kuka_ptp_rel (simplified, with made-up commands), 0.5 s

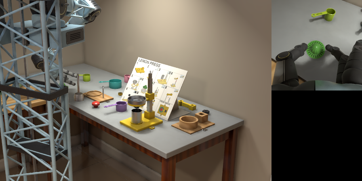R joints -9 95 44 100 28 -78 45, 631 428 68, 76 5 -65, 9 -100 3, 60, tips 0 -43 176, 30 123 158, 0 40 178, -30 125 157. Torso joints 772. Base. Camera -1374 -1223 851, 84 44 -32, 47 -88 1

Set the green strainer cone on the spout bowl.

PTP_REL {A1 -0.76, A2 2.54, A3 -1.32, A4 -4.43, A5 -1.43, A6 2.40, A7 0.19}
GRIP(49.6)
SET_thumb({thumb_x 0.0, thumb_y 6.2, thumb_z 0.0})
SET_index({index_x 0.0, index_y -1.1, index_z 0.9})
SET_middle({middle_x 0.0, middle_y -5.4, middle_z 0.5})
